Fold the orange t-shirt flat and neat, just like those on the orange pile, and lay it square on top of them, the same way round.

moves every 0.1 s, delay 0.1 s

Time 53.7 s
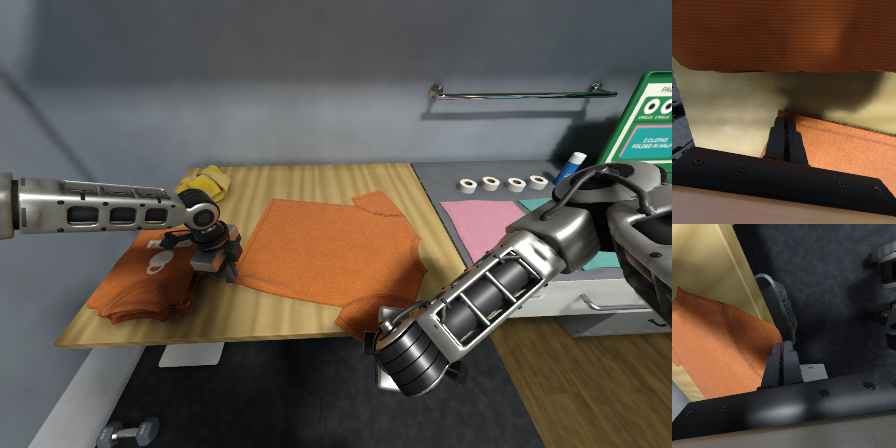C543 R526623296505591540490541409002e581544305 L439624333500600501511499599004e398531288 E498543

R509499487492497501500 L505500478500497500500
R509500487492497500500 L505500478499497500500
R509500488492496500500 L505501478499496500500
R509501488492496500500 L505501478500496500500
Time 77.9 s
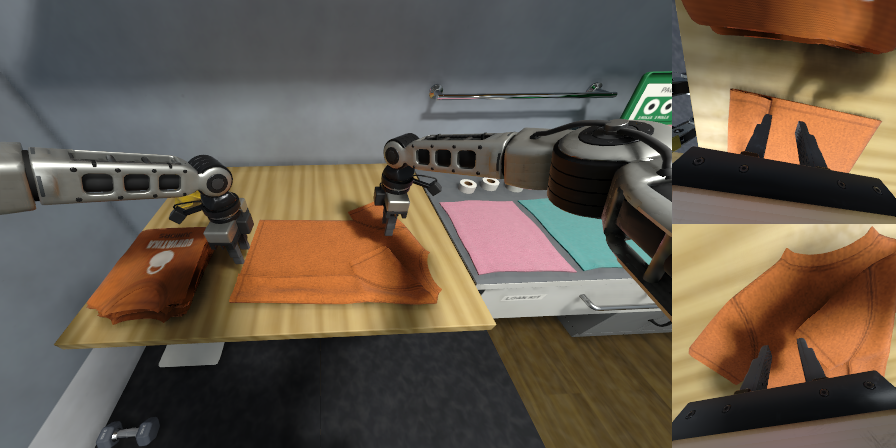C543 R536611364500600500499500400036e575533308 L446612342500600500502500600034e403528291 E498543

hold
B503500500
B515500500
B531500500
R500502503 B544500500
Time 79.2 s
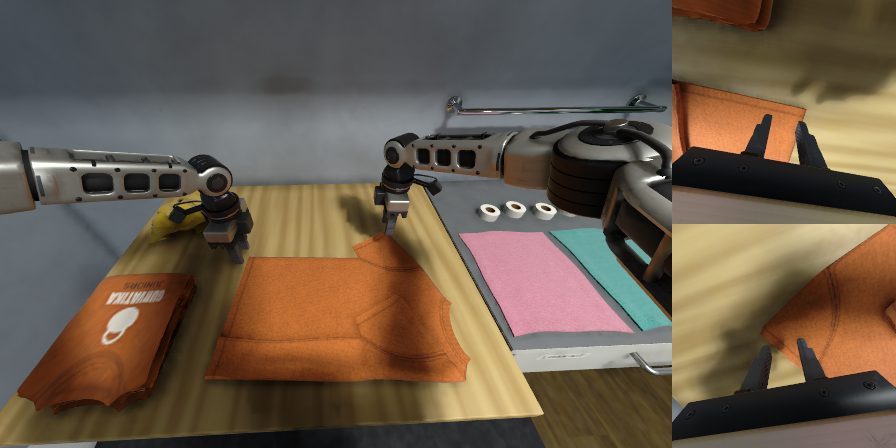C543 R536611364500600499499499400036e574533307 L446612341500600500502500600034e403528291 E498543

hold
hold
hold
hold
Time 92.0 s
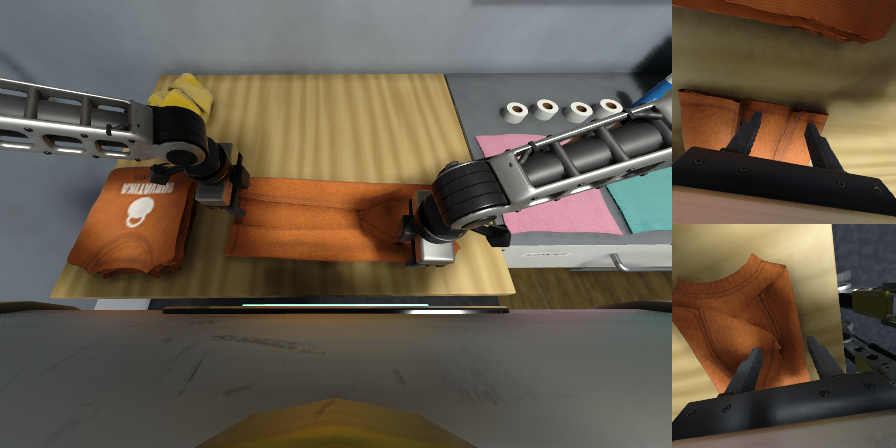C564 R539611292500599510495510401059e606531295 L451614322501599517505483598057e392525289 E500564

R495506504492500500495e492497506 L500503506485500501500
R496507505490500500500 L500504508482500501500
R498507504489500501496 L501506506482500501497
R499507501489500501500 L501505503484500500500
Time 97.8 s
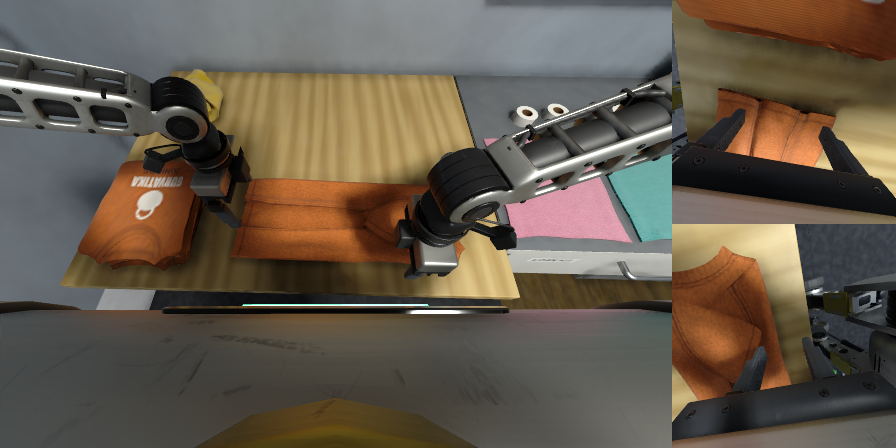C564 R536607284500600495497495400050e604528297 L453608317500600499504501600103e394522291 E500564

R498500501500499500500 L510500509501503500500 B497500519
R498500501 L511500508500503500500 B496500521
R498500501500499500500 L512500509500504500500 B496500522
R499500501 L513500510500504500500 B496500522
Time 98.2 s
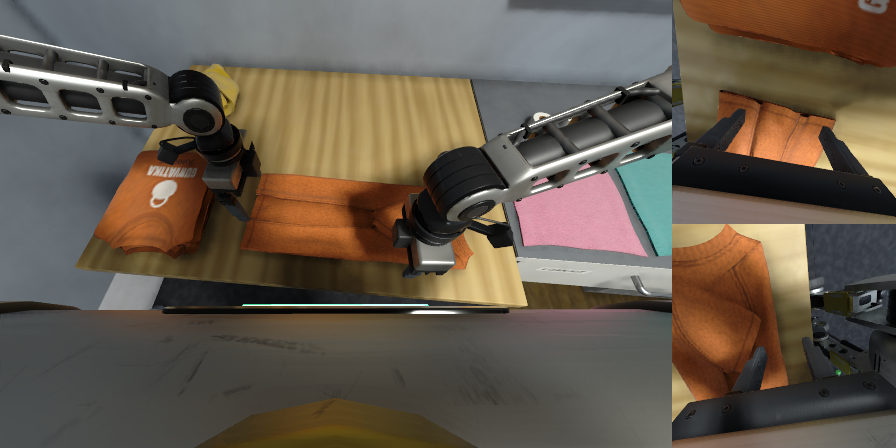C564 R535607284500600495498495400050e602528298 L458608321500600500509500600103e399522295 E500564

L514500510500504500500 B496500522
R500500501 L514500510500504500500 B496500523
L515500510500505500500e516497511 B496500523
L515500510500505500500e517498511 B497500522
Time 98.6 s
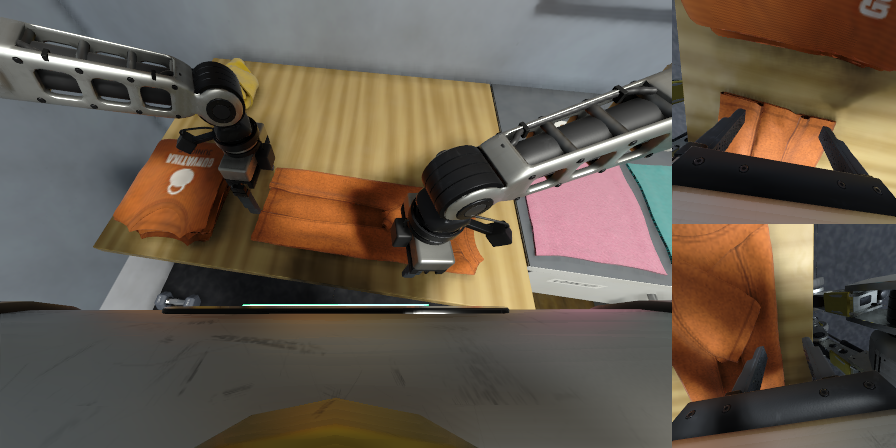C564 R535607285500600495498495400050e603527297 L464608325500600500515500599103e404522300 E500564

L515499510500504500500 B497500521
L515500508500504500500 B497500520
R501500499 L515501507500504500500 B497500518
L515500507500504500500 B497500516
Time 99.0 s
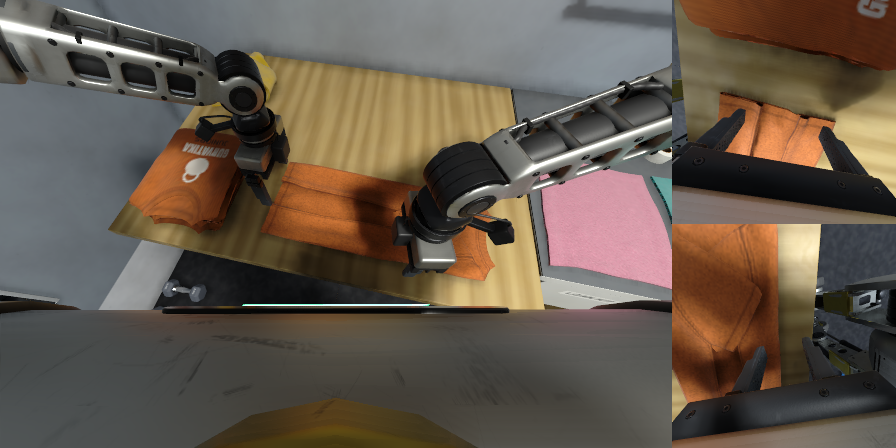C564 R535605285500600495499495400050e603527297 L471607329500600500521500598103e411521304 E500564

R502500499500501500500 L513500506500504500500 B497500514
R502500499 L511500505500503500500 B498500512
R502500499500501500500 L510500504501502499500 B498500509
R502500499500501500500 L509500504501502499500 B499500507
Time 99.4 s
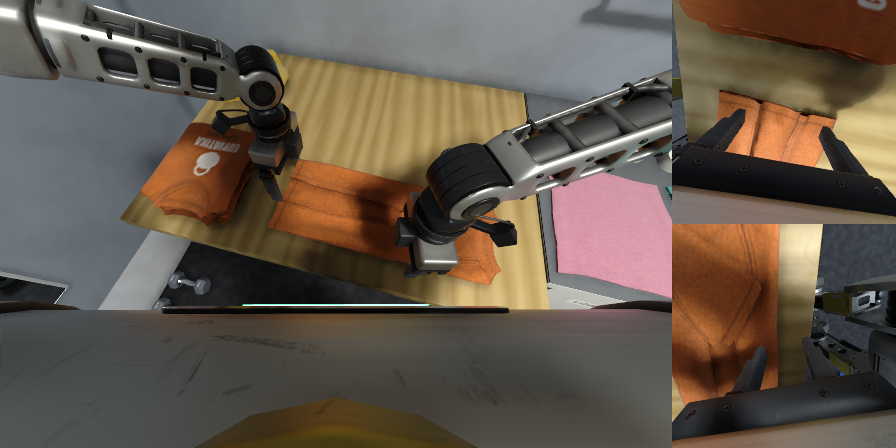C564 R535605284500600495498495400050e603527297 L476607331500600500526500597103e416522306 E500564

R503500498500501500500 L507500503500502500500
R503500499500501500500 L506500501 B500500501
R502500499500502500500 L505500501500501500500
R501500499 L502500501500501500500
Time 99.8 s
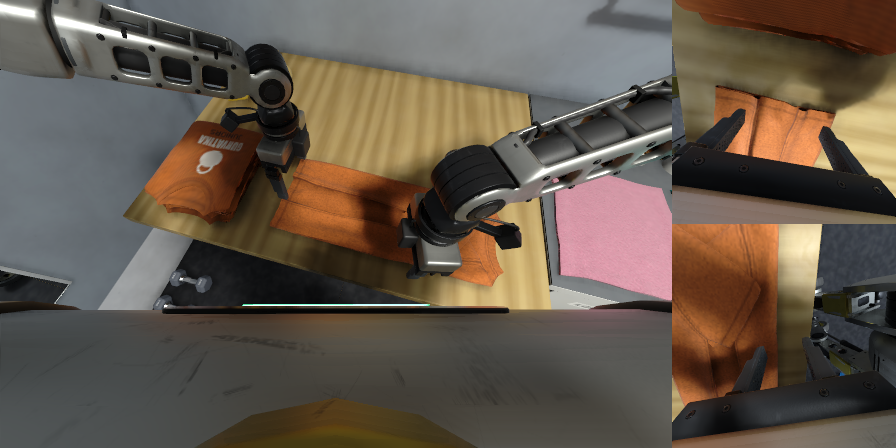C564 R536605283500600495496495400050e604527296 L479607332500600500529500596103e418523307 E500564

L501500500
hold
hold
R500500499
hold
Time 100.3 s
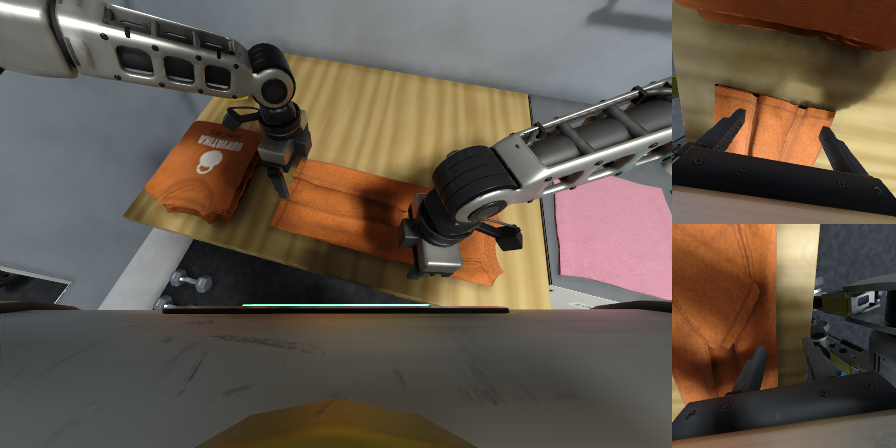C564 R537605283500600495495495400050e604527296 L480607332500600500529500596103e419523307 E500564

hold
R495499502500504500500 L500498501500503500500
R490498504501507499500 L501497503500506499496
R488498505501509499500 L501496504501508499500
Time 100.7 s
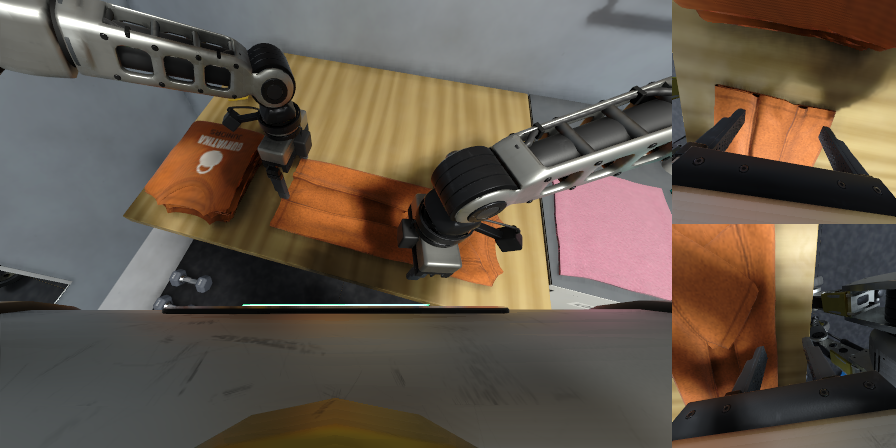C564 R536605283499600495492495400050e604527297 L480607333500600500531500595103e419523307 E500564

R487499505501510499500 L500496503501509499497
R486499506501512498500 L501496504501510499500
R484498506501513498500 L501497504501511498496
R482498507501513499500 L501497505500512498500
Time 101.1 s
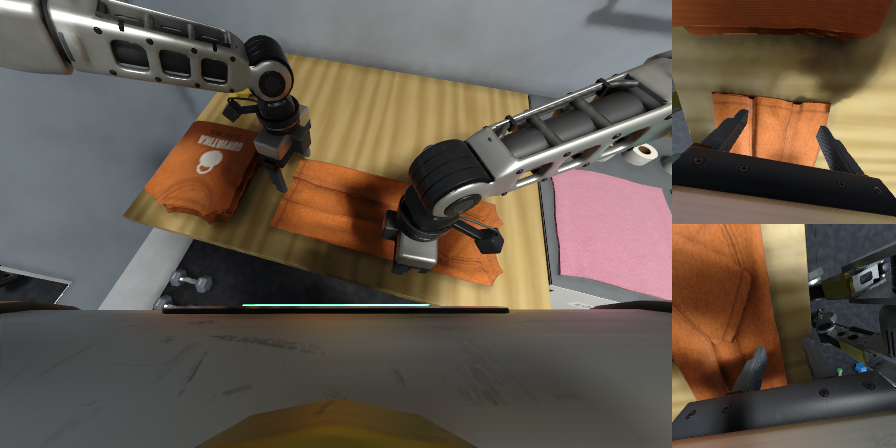C564 R530605286501600496477497403050e597528301 L480605334502600501543498590096e418523307 E500564

R482499507501514498500 L501497505500512499496
R481499508501515498500 L501497505501513499500
R480499509502516498500 L501498505501514498496
R479499509502517498500 L501498506501514498500
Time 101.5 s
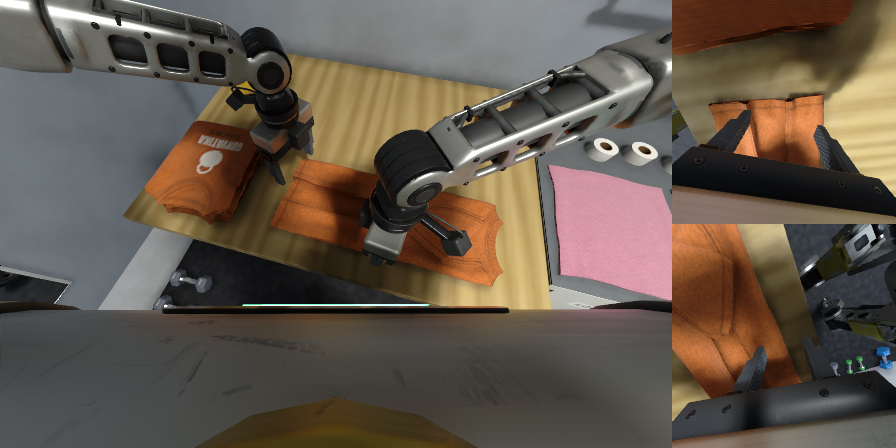C564 R521604289504600498454500411050e586530307 L481604337505600501562496578084e417523307 E500564

R478500509502517498500 L501498506501515498495
R478500509502517498500 L502498506501515498500e500499500
R477500509502518498500 L502499506502515498496e500499500
R477500509502519498500 L501499506502516498500
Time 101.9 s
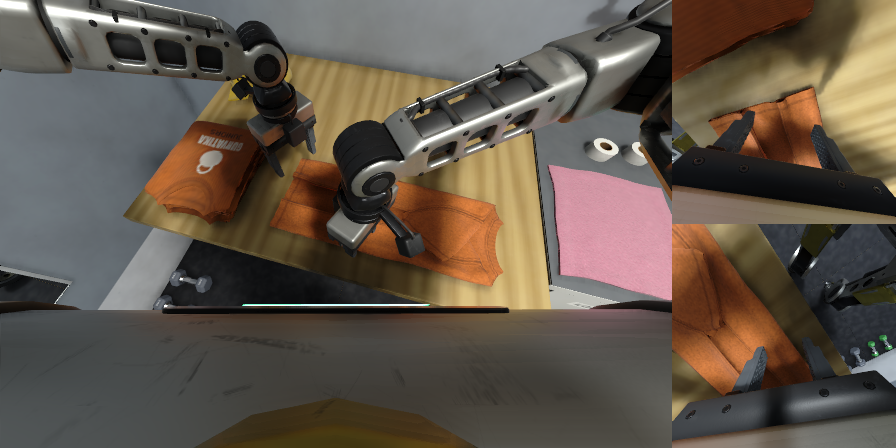C564 R511604293507600499432504426050e575533310 L481603339508600501578493563075e417524307 E500564

R477501509502519498497 L501500506501516498495
R477501510502518498500e475500504 L501500507501516498500
R477501509501518498500 L502501506501516498496
R477501509502518498500 L501501506501516498500
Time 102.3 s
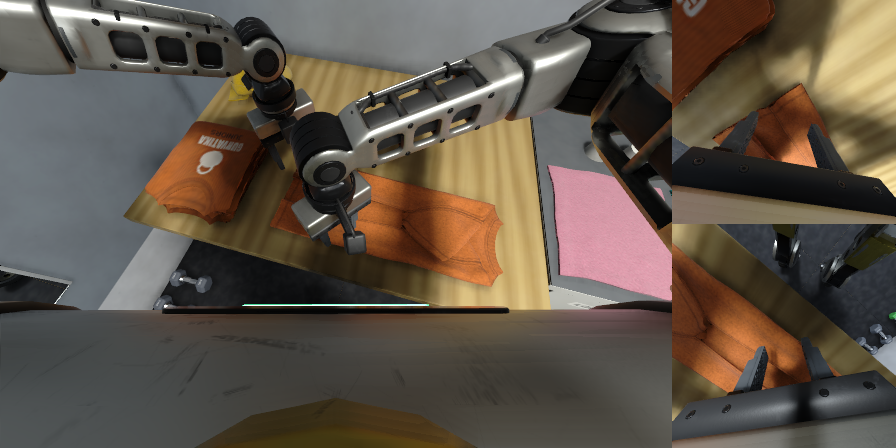C564 R503604297510600499416508446047e566533312 L482603342511599501589490544070e417525307 E500564

R477501509502518498500 L501501506501516498496e502500501
R477501509502518498500 L501501506501515498500
R478501509502517498500 L502501505501515498496
R479502508502516498500 L501503505501515498500
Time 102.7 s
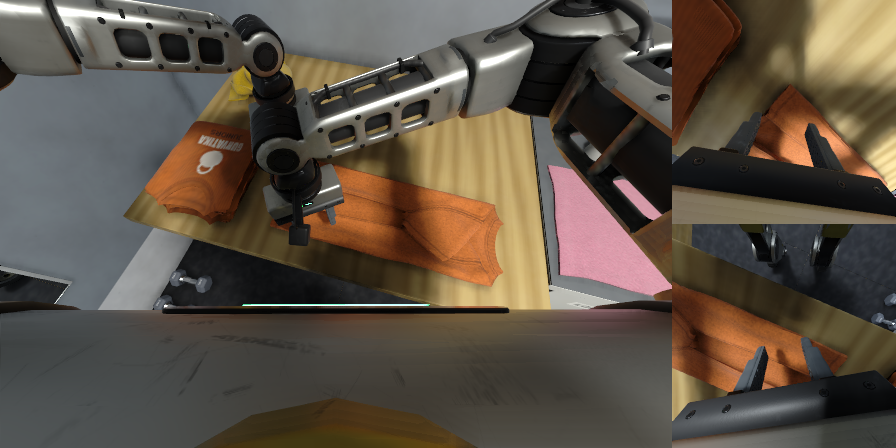C564 R492605301513599499405512471047e555535312 L482603344514599499597487521062e418526307 E500564

R479502508501516498500 L501503505501514498496
R480502507501516499500 L501503505501513499500
R482502507502515499500 L501503505501512499497
R483502507502513498500 L501503504501512498500
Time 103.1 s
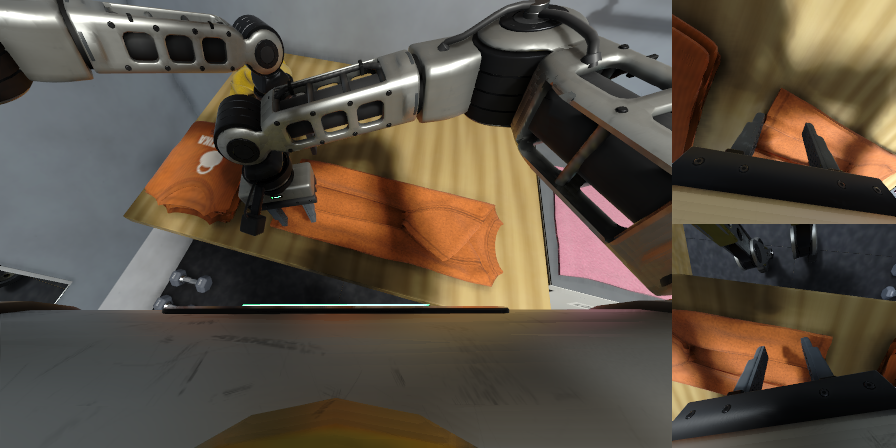C564 R483606305516599497401516496047e545537311 L483605346516599497599484500054e419528307 E500564

R483502506501512498500 L501503504501511498500
R485503505501512499500 L500504504501510499500
R487503506502511499500 L501504503501509499495
R488502505502509499500 L501504503501508499500
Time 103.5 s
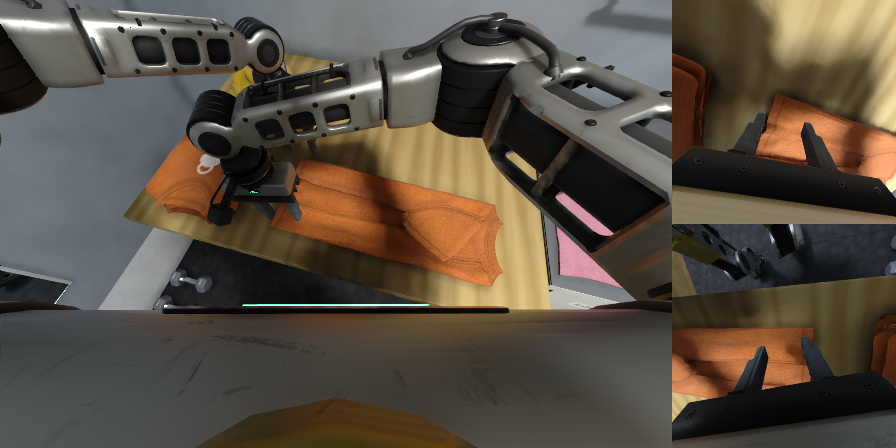C564 R476607307518598495403518516047e537538308 L483606348518598496597482483051e420531308 E500564

R489502504501508499500 L501503503501507499500
R494502502 L500502502500504500500
L500501500500502500500
R500500500
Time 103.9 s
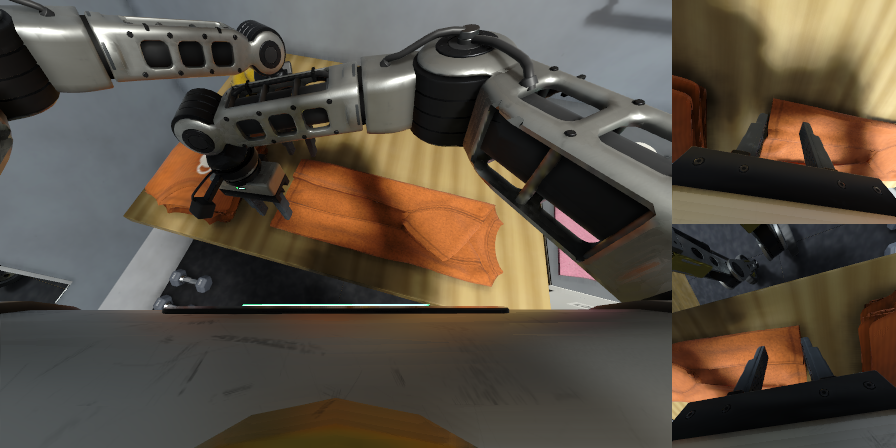C564 R472608309519598495406520527047e532539307 L483607349518598495594481473046e421532308 E500564

hold
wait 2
R500500501 L500500501
hold
R500500501
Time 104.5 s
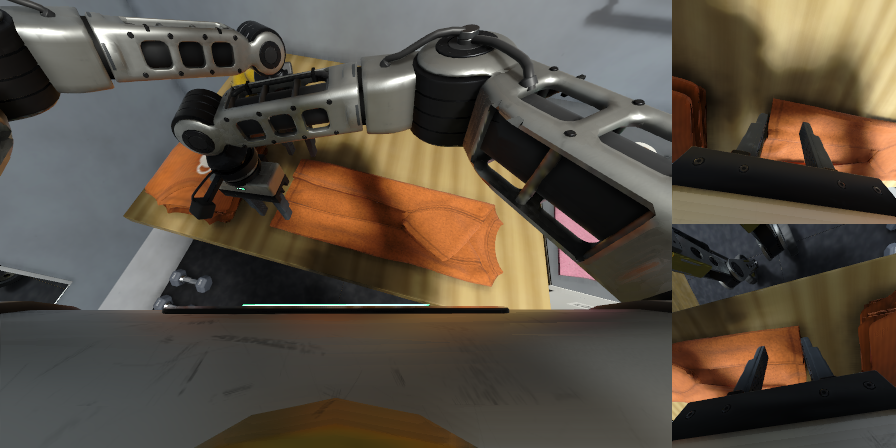C564 R472608309519598495406519527047e532539307 L483608349518598495594481473046e421532308 E500564

hold
hold
R500505500500501501500 L501505500
R500510500 L502509501500500501500e506501502
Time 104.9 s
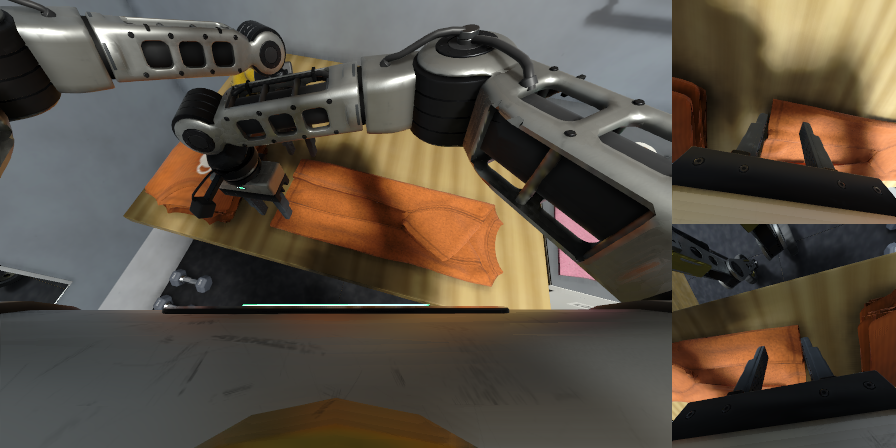C564 R472608309518598495406519527047e532539307 L484608350518598495594481473046e421532308 E500564

R501512501501501501500 L502512501500501502500
R500512501501501502500 L502512501501501502503
R500513500 L501513500
R501512500500501501500 L502511501501500501500
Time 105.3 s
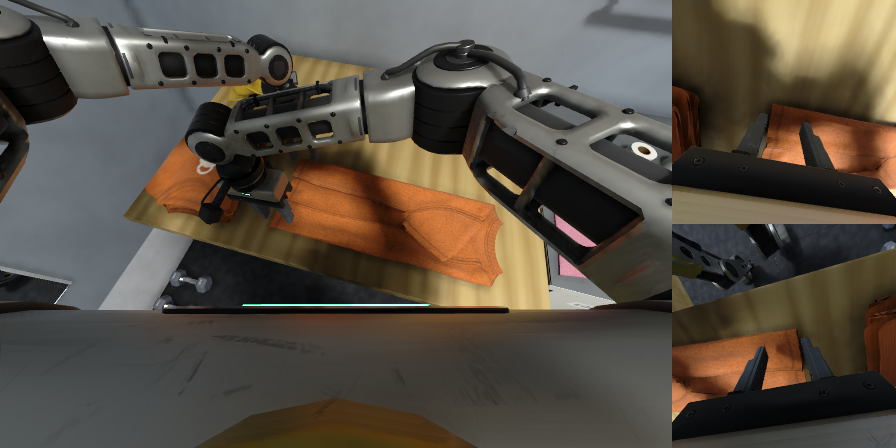C564 R472614310516599495406517528047e533543306 L484614350516599495594483472049e424535309 E500564

R500509500 L502509500
R501506501 L501507500
R500506500 L499506500
R500506500 L499506500
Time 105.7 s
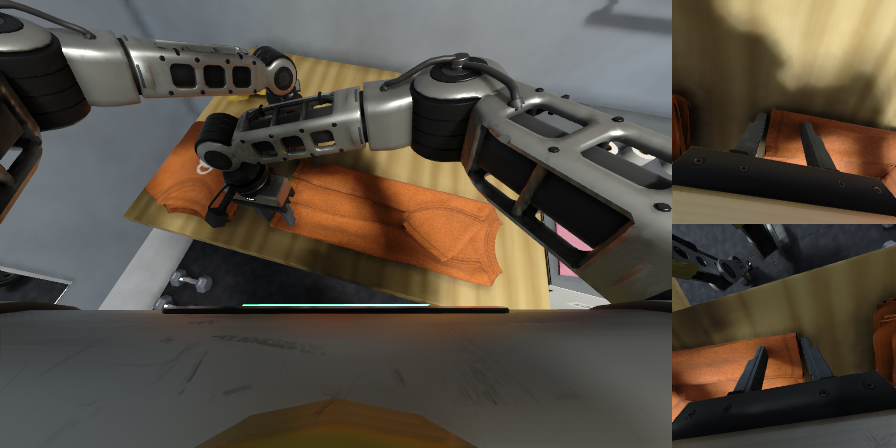C564 R472617310515599495406516529047e533545306 L485617350515599496595484471049e425536309 E500564

R500506500e499499500 L500506500
R500505500 L500505500
R500504500 L500504500
R500504500500500500500
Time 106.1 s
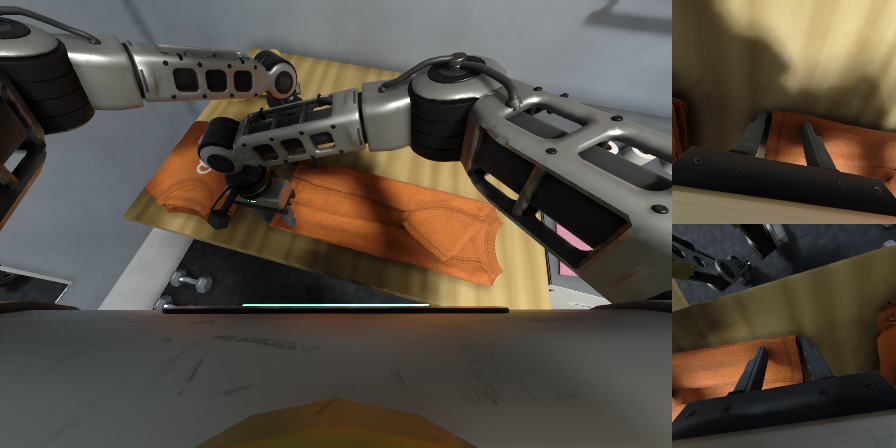C564 R472618310515599496406516529046e533544306 L485618350515599496595485471048e425537309 E500564

hold
hold
R500504501501500503500 L501504500500501503500
R501505501501500506496 L501504500501501506493
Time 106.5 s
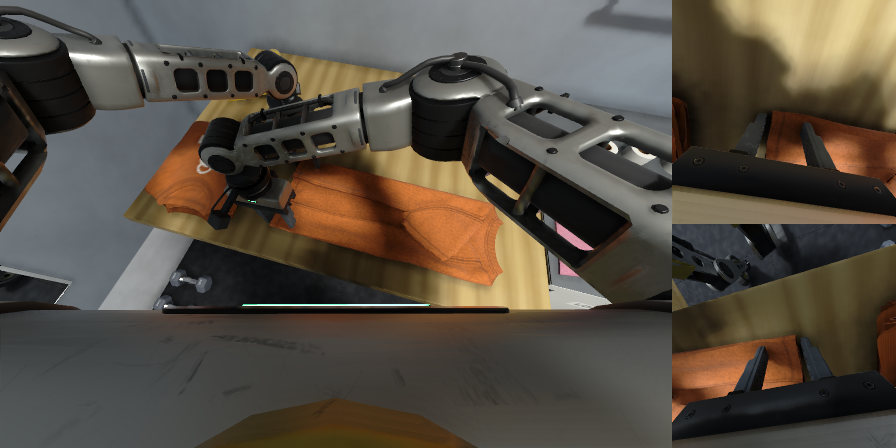C564 R472618310514599496405515529046e533544306 L485618350514599496595485471048e426537309 E500564

L502504500501500504500
R502503500500500500489 L503503500500500500494
R503503500500500498500 L503502500500500498500
R504503500499500497483 L503502499500500497490
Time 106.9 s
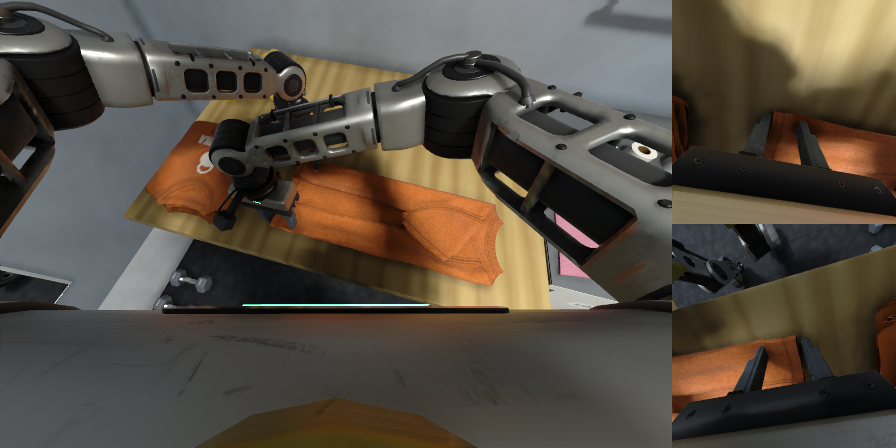C564 R473619310509600497405510529036e537545307 L485619350509600497595490471036e428537310 E500564

R505502499499500497500 L504502499499501497490
R505502499499500496490 L503502499499501497496
R505503499499500495490 L505502499499500496500
R504502499498500496496 L506502498498500495490
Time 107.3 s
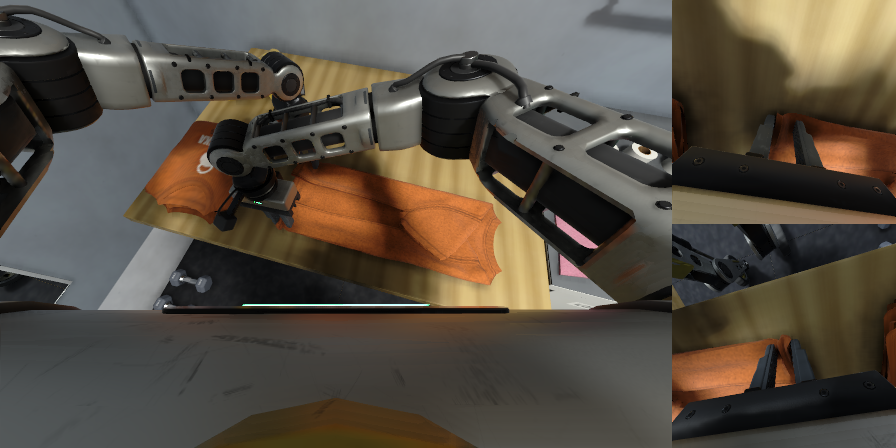C564 R474619310514599496405515529021e535545307 L486619350514599496595486471023e427538309 E500564

R505503499498500495500 L505502499498500495500
R504502499499500495493 L504502499499500495492
R506502498499500495500 L505502499499500495500e499501500
R505502499499500497496 L504501499499500497497
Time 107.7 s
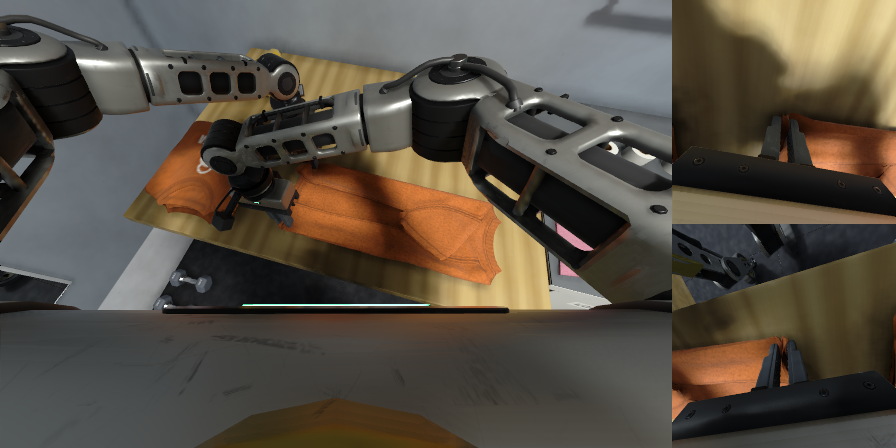C564 R475619309520598495406520529011e534545306 L488619349520598494594480471010e426539309 E500564

R504502499 L505501498
R504501499 L503501499
R504501499 L503500499
R504501499 L503500499
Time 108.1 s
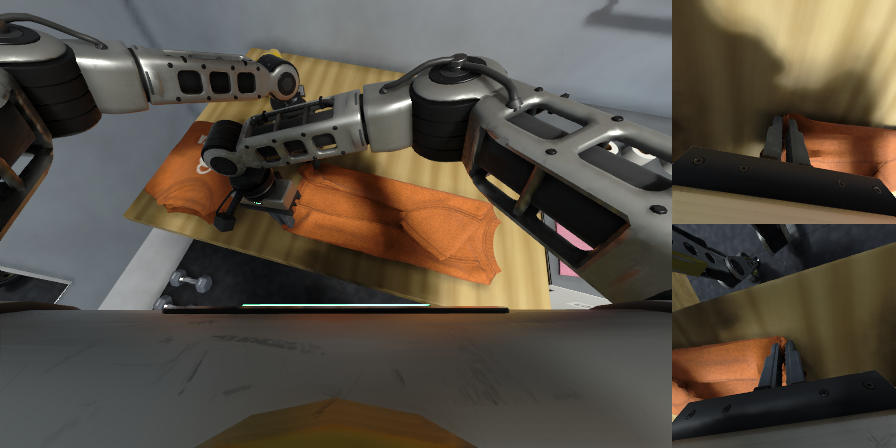C564 R477619309521597494407522529007e534544306 L489619349521597494593478471007e426538309 E500564

hold
R501500499 L501500500
R501496499500500501500 L501496500500500501500
R501491500500500502500 L501490500501500502500
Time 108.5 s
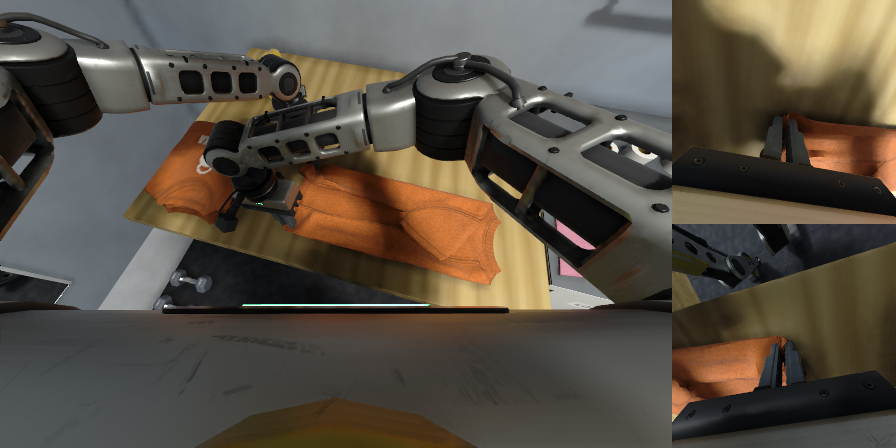C564 R477618308521598494407522529007e535544306 L490618348521597494593478471007e427538309 E500564

R503485499501500503500 L503485500501500503500
R504482498501500503500 L504483499501500504500
R503488499 L503488500
R501496500500500501500
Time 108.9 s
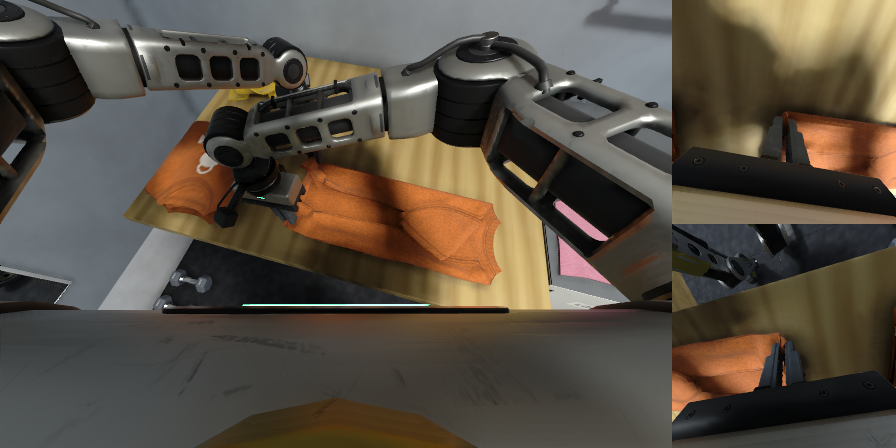C564 R478612308517598495406518529006e539541308 L491612348517598495594483471007e427534310 E500564

R500500500
L500500500
hold
R501499500 L501498500
R503493499 L503493499
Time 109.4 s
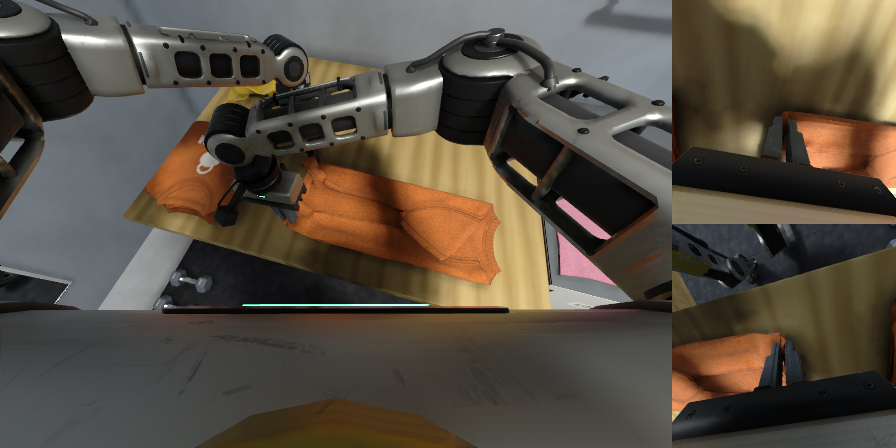C564 R479611308517598495406517529006e540541309 L491611348517598495594483471007e428534310 E500564

R506487498500500501500 L507487498
R509483498500500502500e513489505 L509483497
R511481497500500502500e517485506 L511481496
R513479496501500502500e518487505 L513479496e506487503
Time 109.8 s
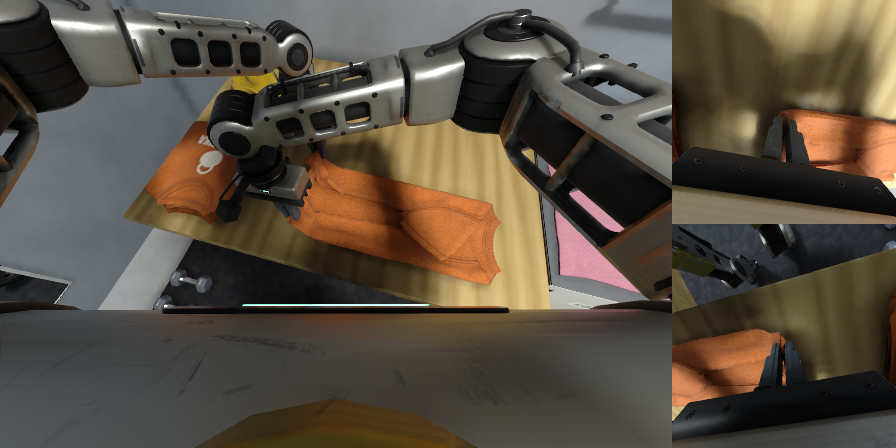C564 R482606307515599496405515529006e543538310 L494606347517598495594483471007e428531310 E500564

R516478495501500502500e520490504 L516478495
R519476495500500503500e526486504 L519476495
R522476494500500503500e528487503 L522476494
R525475492501500504500e531488501 L525475492500500501500
